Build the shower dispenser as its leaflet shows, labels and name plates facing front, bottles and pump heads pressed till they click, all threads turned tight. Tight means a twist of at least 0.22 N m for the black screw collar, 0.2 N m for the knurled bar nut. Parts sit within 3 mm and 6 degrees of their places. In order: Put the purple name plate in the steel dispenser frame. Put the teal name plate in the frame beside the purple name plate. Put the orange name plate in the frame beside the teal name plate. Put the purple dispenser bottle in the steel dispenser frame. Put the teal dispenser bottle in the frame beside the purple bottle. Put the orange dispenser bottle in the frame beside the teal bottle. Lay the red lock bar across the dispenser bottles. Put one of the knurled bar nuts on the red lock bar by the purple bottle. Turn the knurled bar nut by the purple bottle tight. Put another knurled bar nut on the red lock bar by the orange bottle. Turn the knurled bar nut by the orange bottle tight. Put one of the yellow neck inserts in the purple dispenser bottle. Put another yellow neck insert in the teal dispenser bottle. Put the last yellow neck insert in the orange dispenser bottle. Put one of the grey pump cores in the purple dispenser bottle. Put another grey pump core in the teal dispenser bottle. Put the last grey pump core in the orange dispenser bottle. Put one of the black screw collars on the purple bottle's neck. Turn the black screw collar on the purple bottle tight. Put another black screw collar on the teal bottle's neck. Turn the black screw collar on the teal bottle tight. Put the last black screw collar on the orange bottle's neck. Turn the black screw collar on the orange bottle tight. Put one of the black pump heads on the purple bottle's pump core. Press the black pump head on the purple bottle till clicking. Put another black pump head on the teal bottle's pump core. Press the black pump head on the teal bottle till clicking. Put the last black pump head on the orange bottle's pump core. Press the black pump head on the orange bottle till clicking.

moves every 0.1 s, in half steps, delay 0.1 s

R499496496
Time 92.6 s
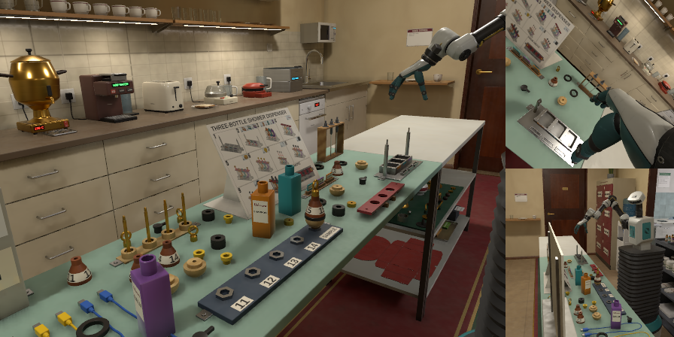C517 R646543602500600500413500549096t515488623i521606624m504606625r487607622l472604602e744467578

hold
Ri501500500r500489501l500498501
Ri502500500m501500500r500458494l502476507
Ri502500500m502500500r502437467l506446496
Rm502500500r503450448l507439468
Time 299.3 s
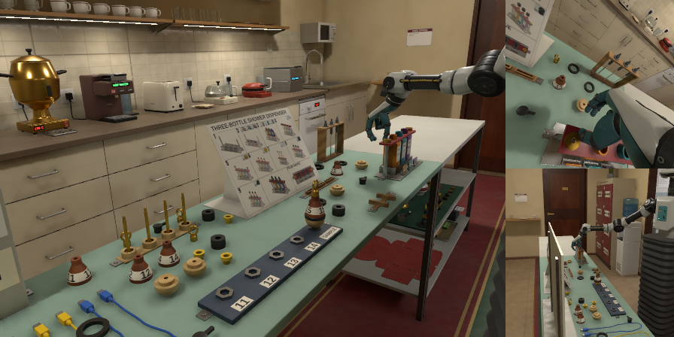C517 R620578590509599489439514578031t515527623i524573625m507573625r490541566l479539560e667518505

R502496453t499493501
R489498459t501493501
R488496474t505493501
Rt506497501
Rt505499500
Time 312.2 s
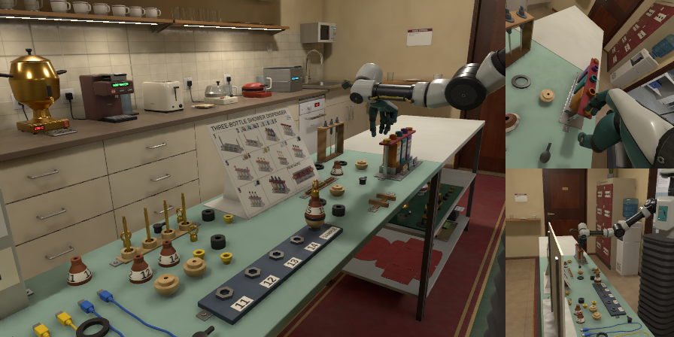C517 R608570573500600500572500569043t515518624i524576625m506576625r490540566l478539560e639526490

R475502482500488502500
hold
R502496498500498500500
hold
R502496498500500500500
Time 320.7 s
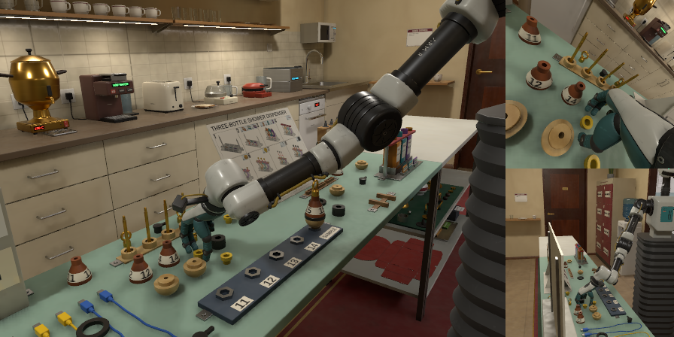C517 R466609443500600500433500575043t515518624i524576625m506576625r490540566l478539560e559533433

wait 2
Rt500505500i500495500m500495500
hold
Ri500495500m500495500
Rt500503500i500495500m500495500
Rt500503500i500495500m500495500
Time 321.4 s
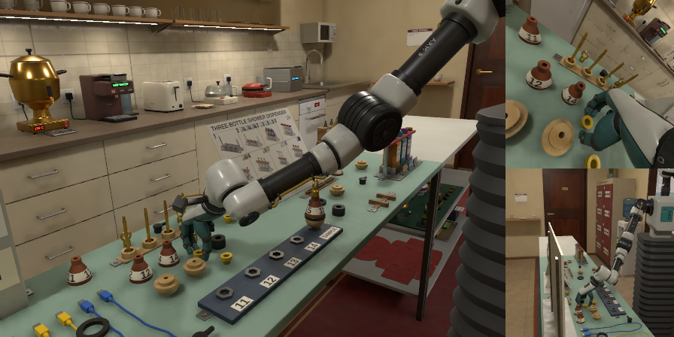C517 R466609443500600500433500575033t515522624i524570625m506570625r490540566l478539560e559533433

Rt500503500i500495500m500495500
Rt500504500i500495500m500495500
Ri500495500m500495500
Rt500504500i500495500m500495500
Rt500502500i499499500m500499500
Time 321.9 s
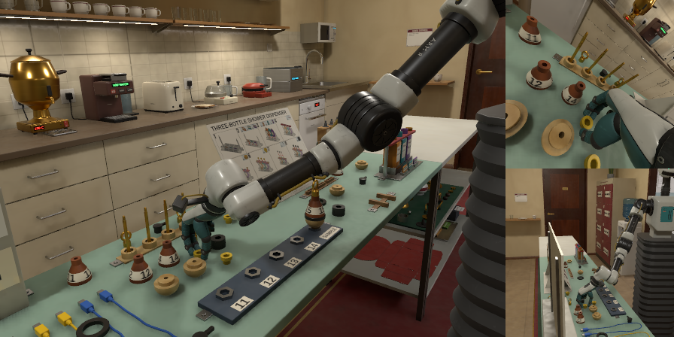C517 R466609443500600500433500575022t515525624i524563626m506563625r490540566l478539560e559533433

Rt500508498i499498499m500498498r500501499l500500499
Rt501513496i499495498m500496497r500500497l501500497
R504486499t501515496i499494498m500494497
R504464499i499492498m500493498r500500497l501501497
R504436499r500500497l501501497
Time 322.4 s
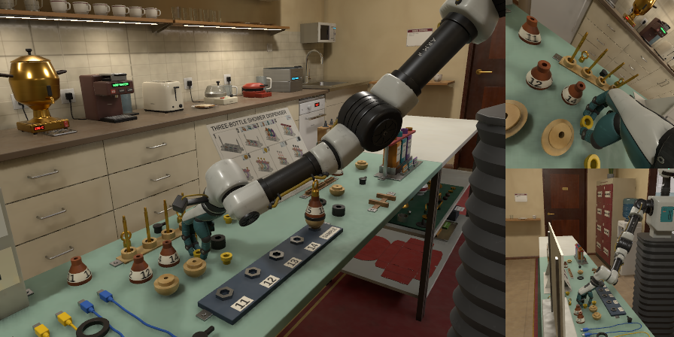C517 R466608443500600500433500575019t516528624i524563625m506563625r490540563l479539557e560534434

R502414500r500500497
R502396502r500500497l500500498
R502386500
R504380499t500513497r500501497l500500498
R504380499
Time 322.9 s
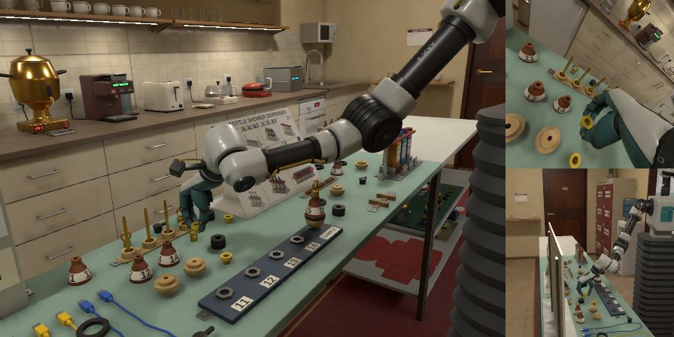C517 R466585443499600500433500575019t516528624i524562626m506562625r490540559l479540554e562535444

R502384500
R502394500r499501499l500501499
R502408498
R502426500
R502448500r500501499l500501499
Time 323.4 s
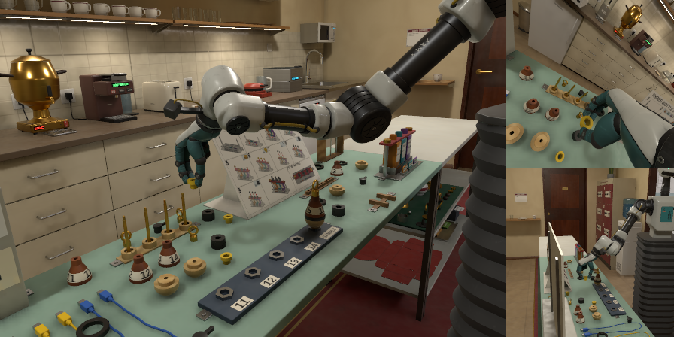C517 R466560443500600500433500575019t515528624i524562625m506562625r490541557l478541552e558531449

R502474500
hold
hold
hold
hold
B500500496
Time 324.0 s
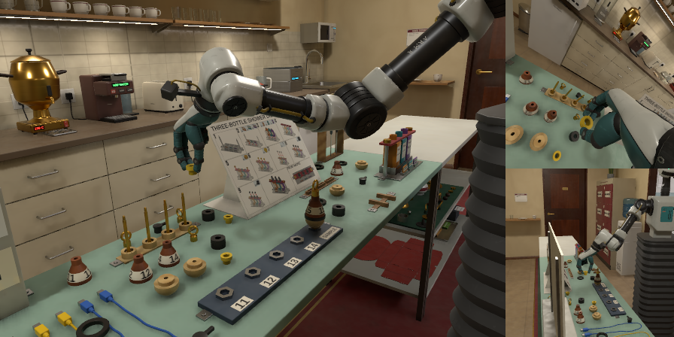C517 R466556443500600500433500575019t515528624i524562625m506562625r490542556l478542551e557530449

B499499489
B499498481
B499498473
B498498465
B498497458
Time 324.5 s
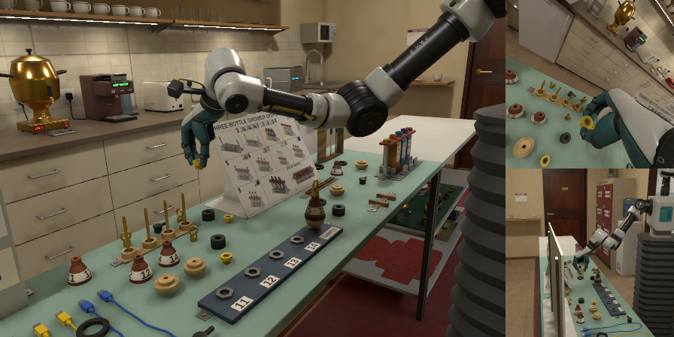C517 R471556461500600500441500580019t515528624i524562625m506562625r490542556l478542551e561530456

B497496450
B497496444
B497496438
R504494499 B497495432
B496494427
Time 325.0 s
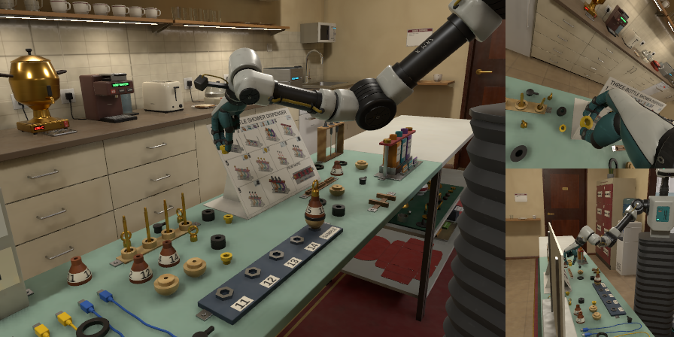C517 R488556500500600500460500591019t515528624i524562625m506562625r490542556l478542551e575530475

B495494423
B495494419
B495494416
B495494414
B495494414
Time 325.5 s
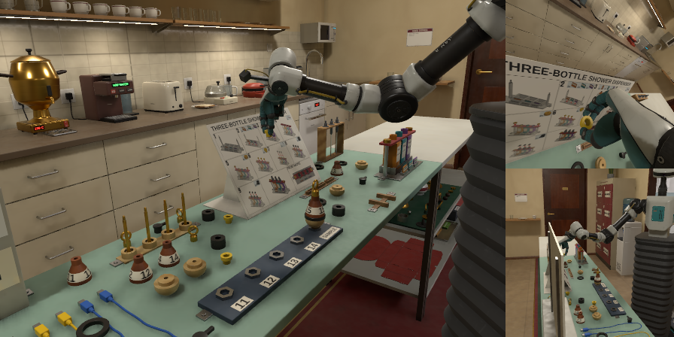C517 R520556541500600500485500599019t515528624i524562625m506562625r490542556l478542551e600530496

R502496498502500500500 B495494412
B496494414
B496494414
R501496496 B495494415
B495494419
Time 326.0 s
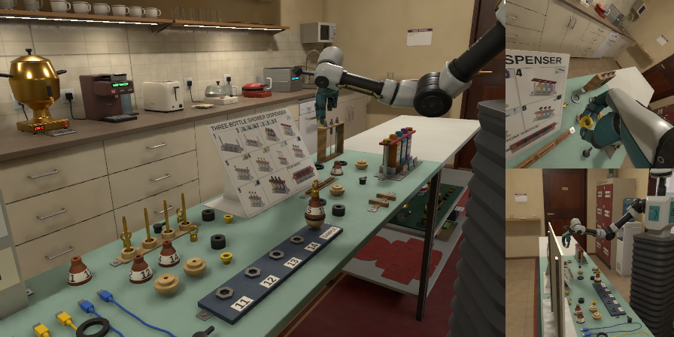C517 R570556577500600500516500599019t515528624i524562625m506562625r490542556l478542551e632530509

B496495422
B496495427
B496495430
B496495436
B497496442
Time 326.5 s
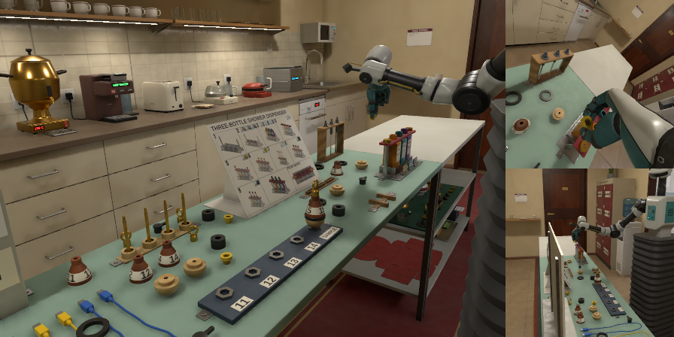C517 R619556593500600500541500591019t515528624i524562625m506562625r490542556l478542551e660530512

B497496448
B498497455
B498497462
B499498470
B499498478
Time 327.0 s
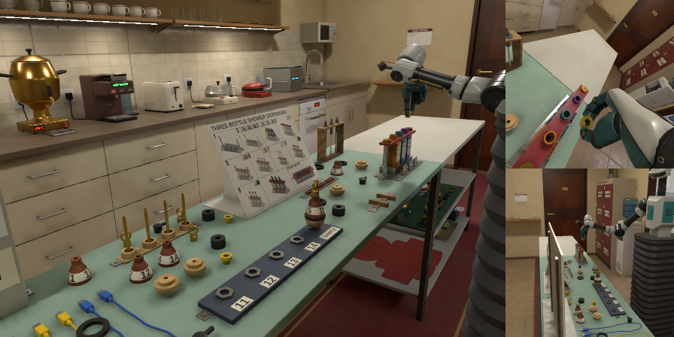C517 R651556597500600500556500583019t515528624i524562625m506562625r490542556l478542551e678530510

B499499486
hold
Rt502513497r500501500
hold
hold
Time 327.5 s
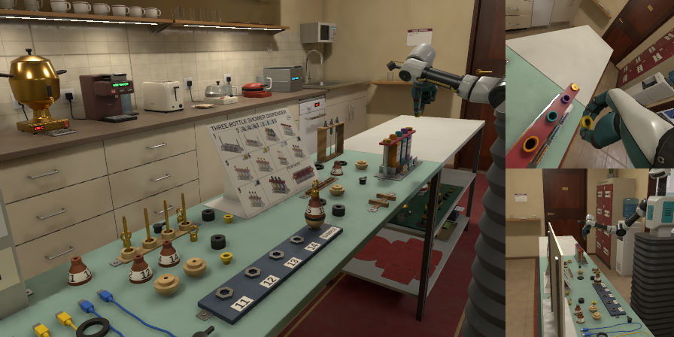C517 R654556597500600500557500582019t516527624i524562626m506562625r490543556l478542551e680530510

hold
hold
R500498512500498500500
R497502531500496500500
R494506552500494500500t500514497m500495498
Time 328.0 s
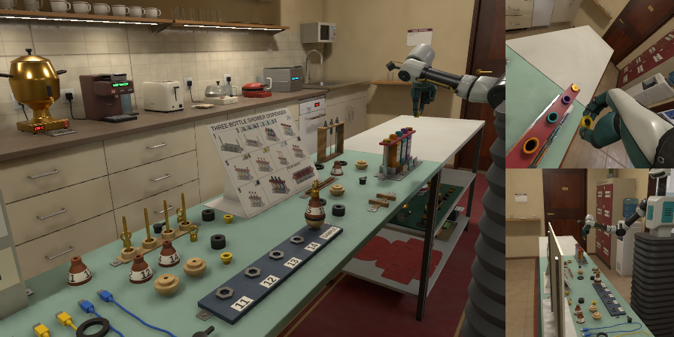C517 R654556600500600500556500583019t517527624i524562626m506562625r490543556l478542551e678529511

R494510564500492500500
R493510572502490500500
R495514572502490500500
R497524555502492500500
R498534535502492500500
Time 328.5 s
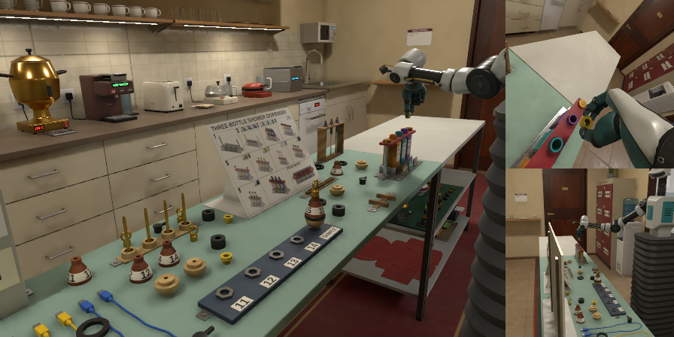C517 R652562618500600499549501587019t516528625i524562626m506562625r490543556l478542551e666518518

R498536514
R500526502
R501514496
Rt499513496
hold
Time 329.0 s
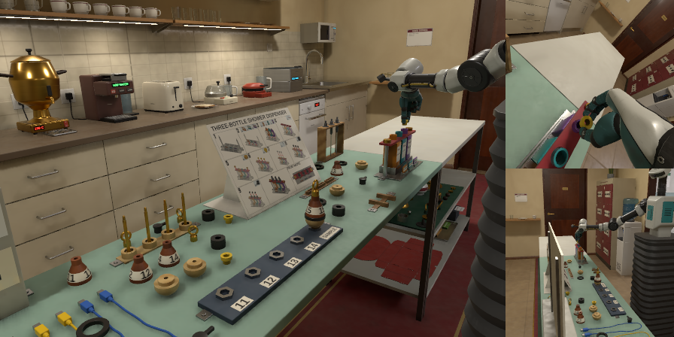C517 R652568619500600500548500588019t516528625i524562626m506562625r490543556l478542551e662516519

hold
hold
hold
hold
R501500496
R501506496
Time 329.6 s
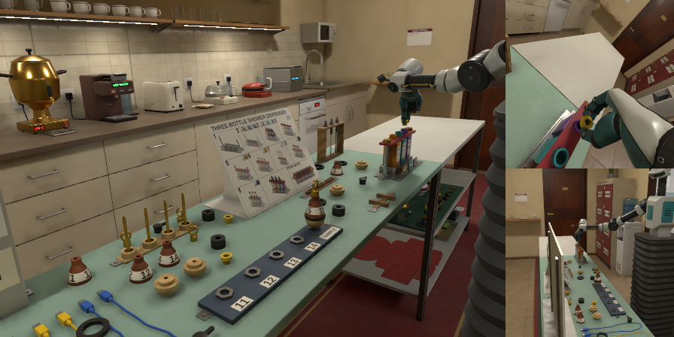C517 R652568619500600500548500588019t515528624i524562626m506562625r490543556l478542551e662516519

R501510496
R499510496
R501512496
R501512494
R501514494
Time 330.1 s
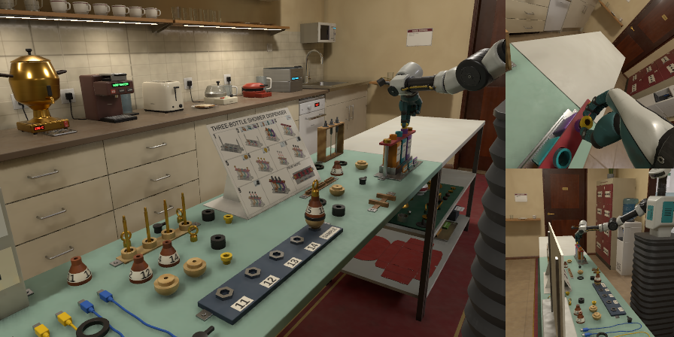C517 R652572619500600500548500588019t515528624i524562626m506562625r490543556l478542551e661515519

R501512494t502513497
R501506496
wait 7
Rt500507498i499496499m500497499
Rt500501500i500499500m500499500
Rt500498500i500502500m500502500
Rt500496500i500504500m500504500
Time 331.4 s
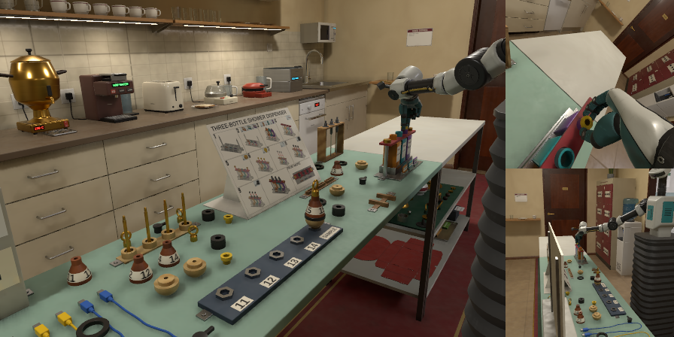C517 R652574619500600500548500588023t516525625i524563626m506564625r490543556l478542551e660514519

Rt500490500i500513500m500512500r500499502l500499501
R501496494t500492500r500498504l501497503
Rt500496500i500507500m500507500r500499503l501498505
Rt499501500r500499506
Rl500500502
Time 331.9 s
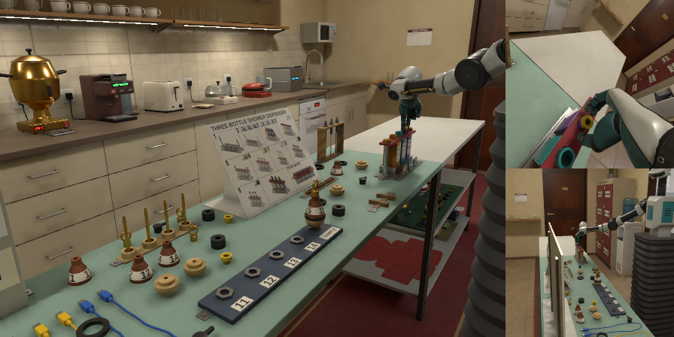C517 R652574619500600500548500588041t515518624i524575626m506575625r490541561l479539555e660515519

Rr500499505l500500502
R501484496r500500502
R501468496r500500502l500500502
R492452489
R478444477l500500502
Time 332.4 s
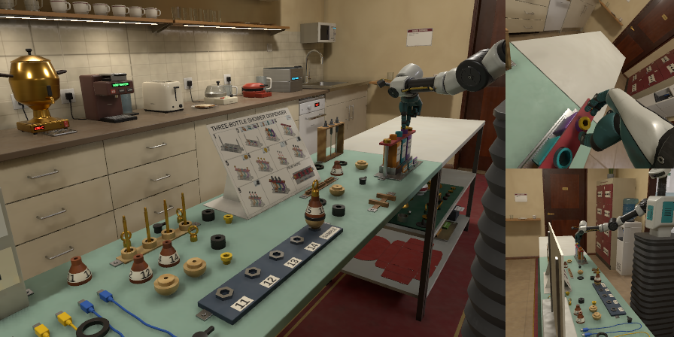C517 R651568619500600500548500588040t515519625i524575626m506575625r490540566l478539558e662516519

R455450463
R433464448l501500501
R419480440
R413486439
R422488444
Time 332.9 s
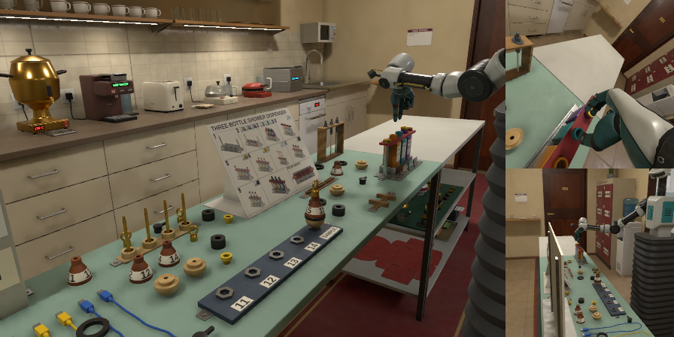C517 R635562607500600500548499588040t515520625i524575626m506575625r490540566l479539559e658523512

R431488448
R444488454
R456490465
R468492475
hold
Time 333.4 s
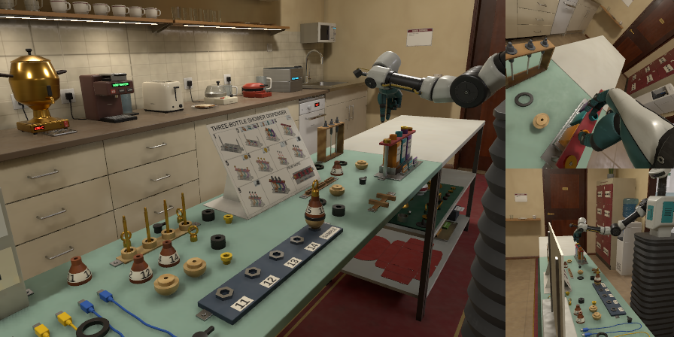C517 R622561598500600500548500588040t515520625i524575626m506575625r490540566l479539559e651526507

hold
hold
hold
hold
B500500502
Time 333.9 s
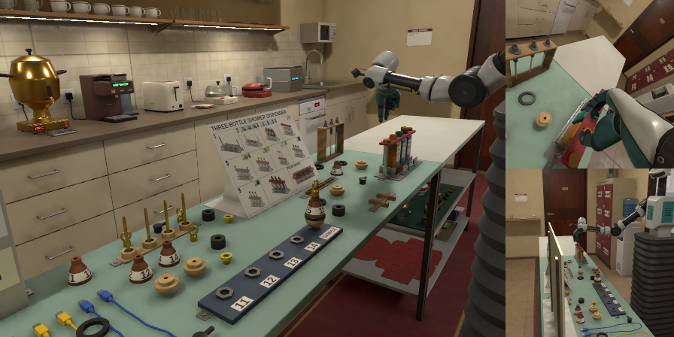C517 R621561598500600500548500588040t515520625i524575626m506575625r490540566l479539559e650526507

B500500508
B500500517
B500500528
B500500538
B500500546
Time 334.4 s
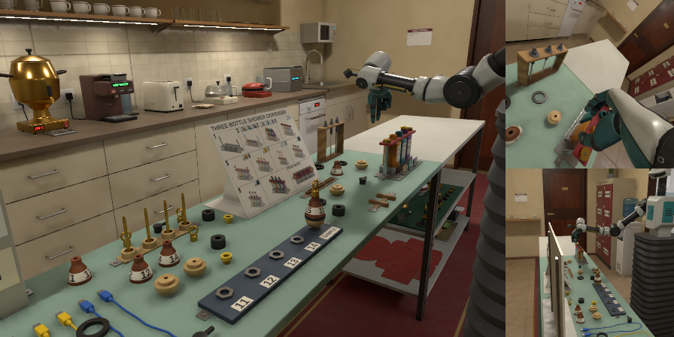C517 R608561595500600500541500591040t515520625i524575626m506575625r490540566l479539559e643526506

B500500553
B500501562
B499501568
B499500573
B500500578
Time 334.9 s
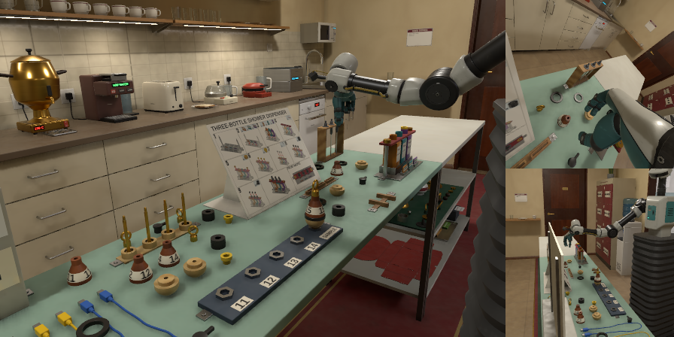C517 R568561579500600500519500598040t515520625i524575626m506575625r490540566l479539559e623526501

B500500581
B500501584
B500501585
B500500584
B499500584
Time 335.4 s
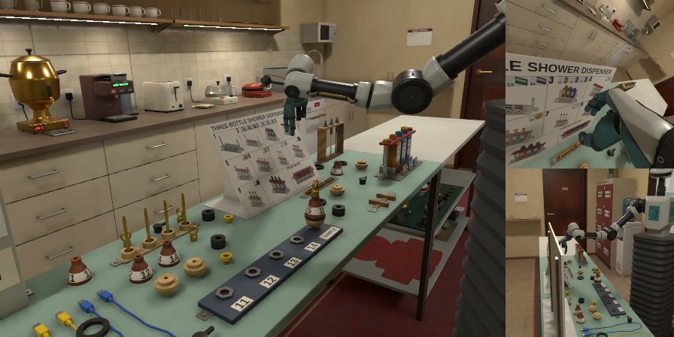C517 R522561546500600500489500599040t515520625i524575626m506575625r490540566l479539559e598526488

B499500581
B500501578
B500500575
B500500568
B500500561
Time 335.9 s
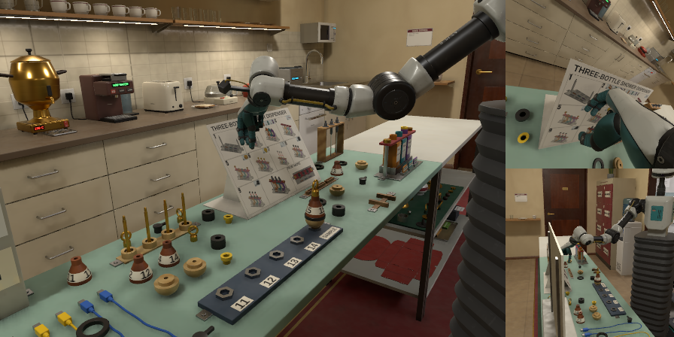C517 R491561505500600500462500593040t515520625i524575626m506575625r490540566l479539559e580526470

B500501553
B499501546
B499500537
B500500529
B500500519
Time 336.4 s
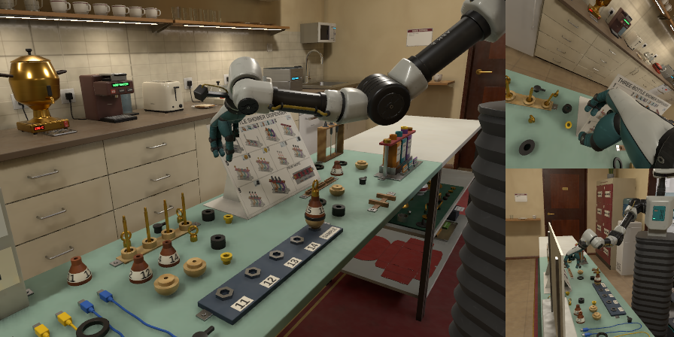C517 R479561478500600501448500586040t515520625i524575626m506575625r490540566l479539559e572526457

hold
hold
hold
hold
hold
